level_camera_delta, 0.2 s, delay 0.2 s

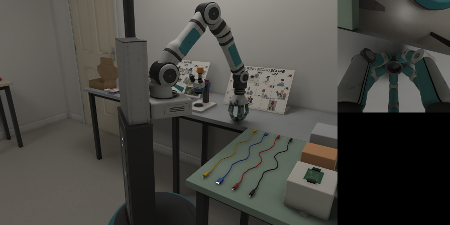R 401 548 1409, 0 100 0, -21 0 98, 29, tips 0 -20 146, 20 -6 146, 14 19 146, -14 19 146, -21 -6 146. Base. Camera 1336, -1 34 94, 100 2 0

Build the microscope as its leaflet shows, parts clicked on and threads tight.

R455434526508503493485t500511495i487504493m491487493r510488493l514504493
